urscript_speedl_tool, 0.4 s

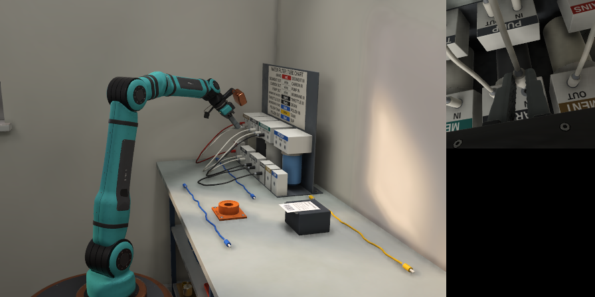R 68 417 2190, 59 79 15, -26 1 97, 13. Camera 623, 0 24 97, 100 0 0

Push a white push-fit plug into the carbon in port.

speedl(in_tool([-0.026, -0.001, 0.025, -0.01, 0.01, 0.01]), a=5)
rq_move(254)
